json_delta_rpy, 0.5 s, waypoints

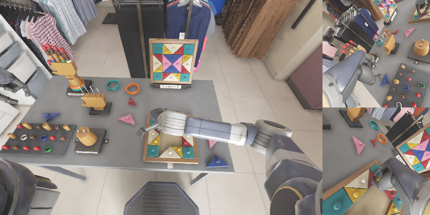R 408 33 37, 0 0 -100, 91 42 0, 3, tips 15 33 124, 16 57 125, 7 45 63, -10 42 56, -22 42 51. L 411 528 221, 0 0 -100, -82 58 0, 14, tips 15 -27 124, 15 -68 125, 7 -44 74, -10 -40 66, -21 -39 59. Base. Head 2 55. Camera 105 4 617, 57 2 -82, 3 -100 0

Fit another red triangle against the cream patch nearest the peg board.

{"right": {"position": {"x": 1.4, "y": 3.2, "z": -1.8}, "rotation": {"roll": 0.1, "pitch": 0.0, "yaw": 0.0}, "grip": 0.07, "thumb": {"thumb_x": -0.2, "thumb_y": -3.4, "thumb_z": 0.2}, "index": {"index_x": -0.6, "index_y": 2.9, "index_z": 0.3}, "middle": {"middle_x": 0.0, "middle_y": -0.6, "middle_z": 0.2}, "ring": {"ring_x": -0.2, "ring_y": 0.2, "ring_z": -0.3}, "little": {"little_x": 0.7, "little_y": -0.8, "little_z": 0.7}}, "left": {"position": {"x": 0.0, "y": -0.1, "z": 0.0}, "thumb": {"thumb_x": -0.2, "thumb_y": 0.2, "thumb_z": 0.0}, "index": {"index_x": -0.1, "index_y": 0.3, "index_z": 0.0}, "middle": {"middle_x": -0.1, "middle_y": -0.2, "middle_z": -0.4}, "ring": {"ring_x": -0.1, "ring_y": 0.1, "ring_z": 0.0}, "little": {"little_x": 0.3, "little_y": 0.0, "little_z": 0.0}}, "base": {"forward": 0.0, "left": 0.1, "turn_left": 0.0}}
